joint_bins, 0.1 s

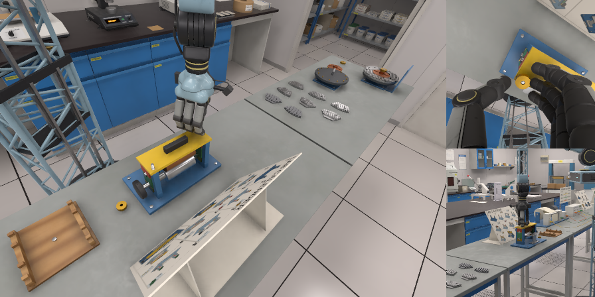R joints 4 57 -1 123 73 1 21, 546 -40 184, 0 0 -100, -14 -99 0, 33, tips 0 -29 176, 30 27 178, 0 27 178, -30 27 178. Torso joints 884. Camera 700 -562 626, -8 70 -71, 97 21 9

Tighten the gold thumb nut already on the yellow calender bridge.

128 128 128 128 107 128 108 55 128 128 128 128 128 128 128 128 128 128 128 128 128
